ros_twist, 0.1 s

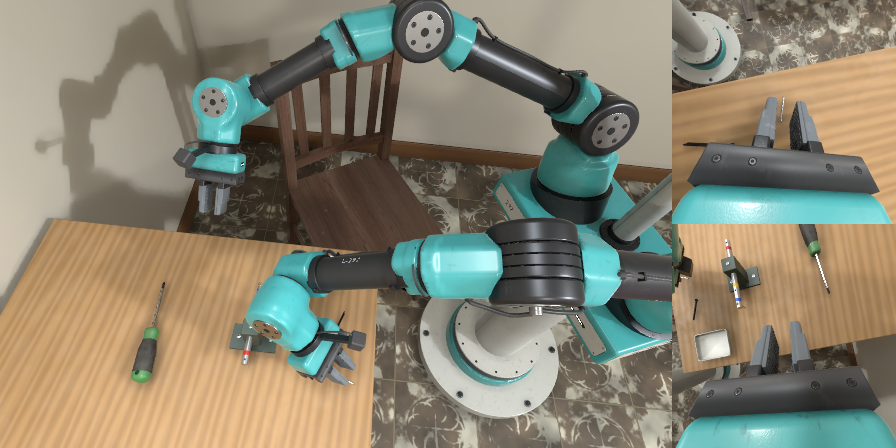R 856 -197 172, 29 62 -73, 91 -42 0, 18. L 689 128 40, -48 47 -74, 69 72 1, 20. Camera 789 299 824, -19 -51 -84, -96 27 5

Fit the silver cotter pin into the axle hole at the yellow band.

right_twist: {linear: {x: 0.000, y: 0.000, z: 0.000}, angular: {x: 0.00, y: 0.00, z: 0.00}}
right_gripper: {position: 0.018}
left_twist: {linear: {x: 0.001, y: 0.006, z: -0.002}, angular: {x: 0.00, y: 0.00, z: 0.00}}
left_gripper: {position: 0.020}
